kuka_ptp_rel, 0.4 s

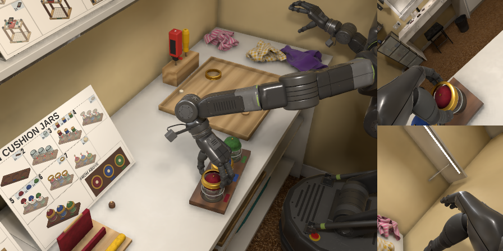R joints -20 10 16 141 3 -18 3, 411 -321 182, 89 -22 -41, 44 9 90, 96, tips 15 -12 123, 21 106 124, 4 106 125, -13 107 122, -28 104 102. L joints 107 59 -131 49 -83 105 -30, 385 638 93, 0 0 -100, 97 -23 0, 64, tips 16 -7 124, 24 -86 125, 6 -86 125, -10 -43 56, -22 -42 51. Torso joints 263. Base. Camera 43 1491 1025, 34 -70 -63, -90 -44 0

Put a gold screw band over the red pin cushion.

R: PTP_REL {A1 0.06, A2 0.04, A3 0.04, A4 0.08, A5 0.03, A6 -0.12, A7 0.03}
L: PTP_REL {A1 -2.47, A2 -0.32, A3 1.36, A4 -1.24, A5 0.33, A6 -0.97, A7 -0.46}
L: GRIP(49.2)
L: SET_thumb({thumb_x -1.0, thumb_y 1.0, thumb_z 0.9})
